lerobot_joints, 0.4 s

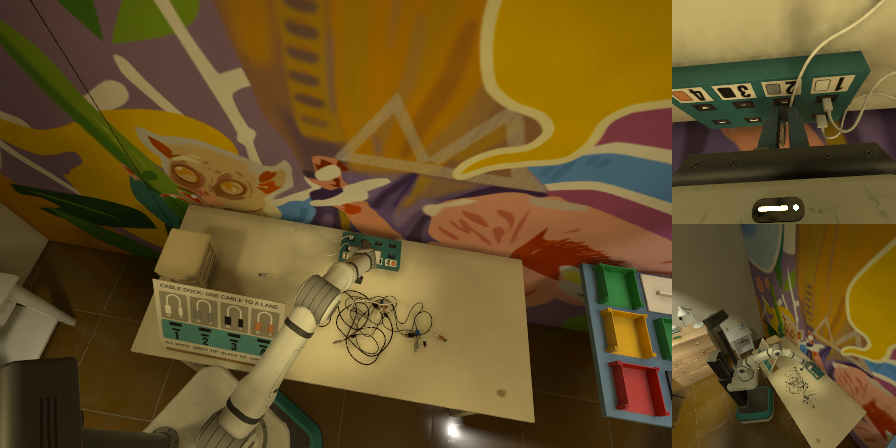R joints -3 60 78 53 17 -74, 806 93 804, 49 25 -84, -49 87 -2, 10. Torso joints 511. Base. Camera 173 -166 2194, 41 26 -87, 62 -78 6
{"j1.pos": -3.3, "j2.pos": 60.4, "j3.pos": 78.5, "j4.pos": 52.5, "j5.pos": 16.6, "j6.pos": -74.0, "grip.pos": 9, "t1.pos": 510.7, "forward.pos": 0.0, "left.pos": 0.0, "turn_left.pos": 0.0}

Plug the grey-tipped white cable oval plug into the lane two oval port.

{"j1.pos": -3.3, "j2.pos": 61.2, "j3.pos": 77.8, "j4.pos": 52.0, "j5.pos": 16.9, "j6.pos": -73.3, "grip.pos": 0, "t1.pos": 510.7, "forward.pos": 0.1, "left.pos": 0.0, "turn_left.pos": 0.0}
